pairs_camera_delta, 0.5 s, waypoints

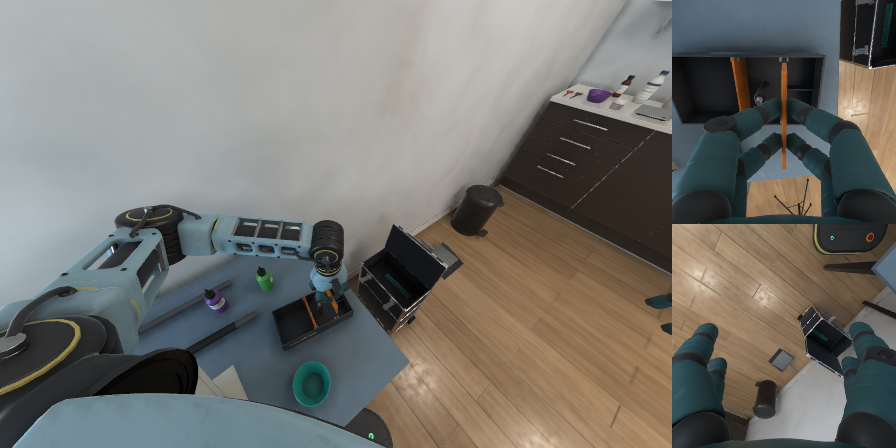R 509 136 286, 0 67 74, -95 -23 21, 112, tips 19 -66 131, 19 66 131, -19 66 131, -19 -66 131. L -17 183 604, 0 66 75, 90 -33 29, 0, tips 19 7 131, 19 -7 131, -19 -7 130, -19 8 130. Base. Head 18 48. Camera 1500, 0 -67 -74

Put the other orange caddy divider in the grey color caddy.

R: position x=-1 y=+0 z=+0 | L: position x=-1 y=+30 z=+33 rotation rx=-0.1 ry=-0.2 rz=-0.1 grip=+1 thumb thumb_x=+0 thumb_y=-11 thumb_z=-5 index index_x=+0 index_y=+16 index_z=-8 middle middle_x=+0 middle_y=+14 middle_z=-8 ring ring_x=+0 ring_y=-15 ring_z=-8 | base forward=+0 left=+0 turn_left=+0.0
